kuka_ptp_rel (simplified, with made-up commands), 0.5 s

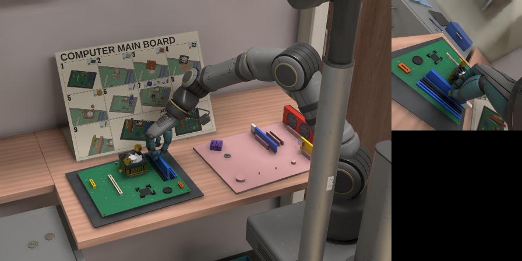R joints -37 26 -10 96 55 51 -96, 416 325 924, 0 6 -100, -3 100 6, 0, tips 13 30 105, 14 45 106, 6 37 55. Torso joints 502. Base. Camera -859 780 1831, 78 -34 -52, -40 -92 1

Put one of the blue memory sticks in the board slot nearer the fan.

PTP_REL {A1 -0.72, A2 0.08, A3 -0.91, A4 0.03, A5 0.48, A6 0.22, A7 -0.28}
GRIP(0.4)
SET_thumb({thumb_x -1.7, thumb_y -9.5, thumb_z 2.2})
SET_index({index_x -1.1, index_y 9.4, index_z 2.9})
